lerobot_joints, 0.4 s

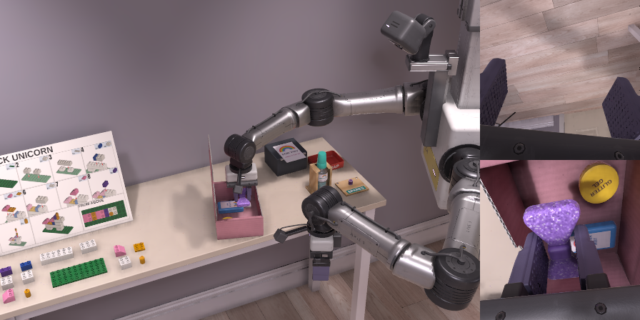R joints 85 4 -90 53 86 -87 -51, 653 -8 109, 0 0 -100, 99 17 0, 28. L joints 90 76 -81 116 94 -98 40, 429 406 215, 0 0 -100, 0 -100 0, 94. Torso joints 315. Base. Camera 506 1574 1281, 8 -83 -55, -100 -7 -4
{"right_j1.pos": 85.0, "right_j2.pos": 4.1, "right_j3.pos": -89.6, "right_j4.pos": 52.6, "right_j5.pos": 85.9, "right_j6.pos": -87.1, "right_j7.pos": -51.1, "right_grip.pos": 30, "left_j1.pos": 90.3, "left_j2.pos": 75.7, "left_j3.pos": -81.1, "left_j4.pos": 115.5, "left_j5.pos": 94.1, "left_j6.pos": -98.3, "left_j7.pos": 40.1, "left_grip.pos": 100, "t1.pos": 315.2, "forward.pos": 0.0, "left.pos": 0.0, "turn_left.pos": 0.0}

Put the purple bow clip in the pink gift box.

{"right_j1.pos": 82.1, "right_j2.pos": 3.6, "right_j3.pos": -90.1, "right_j4.pos": 51.2, "right_j5.pos": 84.1, "right_j6.pos": -84.6, "right_j7.pos": -51.7, "right_grip.pos": 24, "left_j1.pos": 90.3, "left_j2.pos": 75.7, "left_j3.pos": -81.1, "left_j4.pos": 115.5, "left_j5.pos": 94.1, "left_j6.pos": -98.3, "left_j7.pos": 40.1, "left_grip.pos": 100, "t1.pos": 315.1, "forward.pos": 0.0, "left.pos": 0.0, "turn_left.pos": 0.0}
